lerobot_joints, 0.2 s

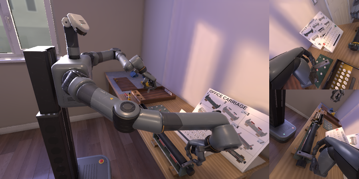R joints 56 63 -48 49 109 -93 -92, 585 -468 94, -6 -12 -99, 2 99 -12, 0, tips 18 34 107, 25 56 109, 6 45 63, -14 43 57. L joints 79 61 -73 130 56 -73 75, 524 22 231, 0 1 -100, -96 28 0, 0, tips 18 -34 107, 25 -56 109, 6 -45 64, -14 -43 57. Torso joints 637. Base. Camera 207 -831 630, 21 89 -41, 98 -21 5
{"right_j1.pos": 56.1, "right_j2.pos": 62.8, "right_j3.pos": -47.7, "right_j4.pos": 49.0, "right_j5.pos": 108.8, "right_j6.pos": -92.8, "right_j7.pos": -92.5, "right_grip.pos": 0, "right_thumb_x.pos": 18.2, "right_thumb_y.pos": 33.7, "right_thumb_z.pos": 107.3, "right_index_x.pos": 24.7, "right_index_y.pos": 56.0, "right_index_z.pos": 109.0, "right_middle_x.pos": 5.6, "right_middle_y.pos": 45.0, "right_middle_z.pos": 63.3, "right_ring_x.pos": -13.6, "right_ring_y.pos": 43.2, "right_ring_z.pos": 56.8, "left_j1.pos": 79.1, "left_j2.pos": 61.3, "left_j3.pos": -72.9, "left_j4.pos": 129.7, "left_j5.pos": 55.8, "left_j6.pos": -73.3, "left_j7.pos": 74.9, "left_grip.pos": 0, "left_thumb_x.pos": 17.5, "left_thumb_y.pos": -33.8, "left_thumb_z.pos": 107.5, "left_index_x.pos": 24.8, "left_index_y.pos": -56.2, "left_index_z.pos": 108.8, "left_middle_x.pos": 5.6, "left_middle_y.pos": -45.0, "left_middle_z.pos": 63.7, "left_ring_x.pos": -13.6, "left_ring_y.pos": -43.0, "left_ring_z.pos": 56.6, "t1.pos": 637.4, "forward.pos": 0.0, "left.pos": 0.0, "turn_left.pos": 0.0}

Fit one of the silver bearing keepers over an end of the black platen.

{"right_j1.pos": 55.8, "right_j2.pos": 62.2, "right_j3.pos": -47.7, "right_j4.pos": 48.4, "right_j5.pos": 108.5, "right_j6.pos": -92.4, "right_j7.pos": -92.9, "right_grip.pos": 0, "right_thumb_x.pos": 21.8, "right_thumb_y.pos": 46.2, "right_thumb_z.pos": 99.9, "right_index_x.pos": 23.8, "right_index_y.pos": 44.5, "right_index_z.pos": 101.2, "right_middle_x.pos": 5.6, "right_middle_y.pos": 45.0, "right_middle_z.pos": 63.2, "right_ring_x.pos": -13.5, "right_ring_y.pos": 42.8, "right_ring_z.pos": 56.7, "left_j1.pos": 79.1, "left_j2.pos": 61.3, "left_j3.pos": -72.9, "left_j4.pos": 129.7, "left_j5.pos": 55.8, "left_j6.pos": -73.3, "left_j7.pos": 74.9, "left_grip.pos": 0, "left_thumb_x.pos": 19.8, "left_thumb_y.pos": -44.9, "left_thumb_z.pos": 103.2, "left_index_x.pos": 23.8, "left_index_y.pos": -44.0, "left_index_z.pos": 100.4, "left_middle_x.pos": 5.6, "left_middle_y.pos": -44.5, "left_middle_z.pos": 64.4, "left_ring_x.pos": -13.5, "left_ring_y.pos": -43.1, "left_ring_z.pos": 56.6, "t1.pos": 637.4, "forward.pos": 0.0, "left.pos": 0.0, "turn_left.pos": 0.0}
